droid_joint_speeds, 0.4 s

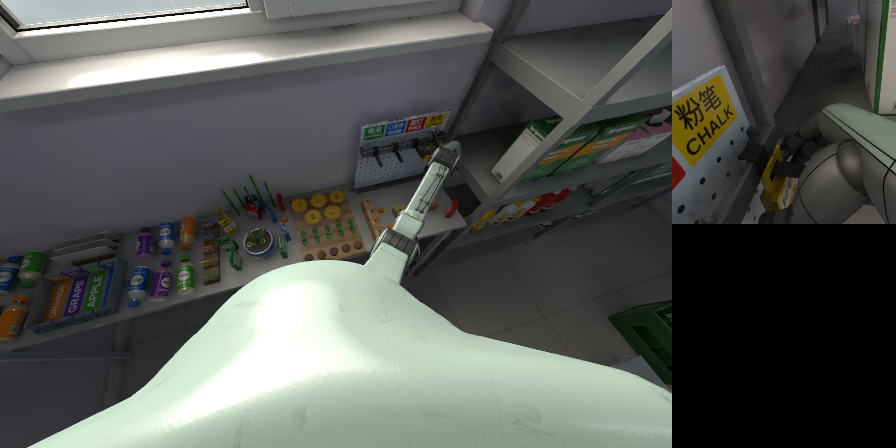R joints 41 40 63 3 -46 58, 754 -507 1034, 73 10 -68, 13 -99 -1, 58, tips 19 17 149, 31 95 150, 8 95 150, -14 48 79. Torso joints 716. Base. Camera 96 -10 1679, 50 -7 -87, -14 -99 0

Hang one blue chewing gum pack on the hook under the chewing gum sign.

[0.08, -0.11, 0.35, 0.08, -0.25, -0.08, 0.49, 0.000, 0.000, 0.000, 0.000, 0.000, 0.000, 0.000, 0.000, 0.000, 0.000, 0.000, 0.000, 0.000, 0.000, 0.000, 0.000]
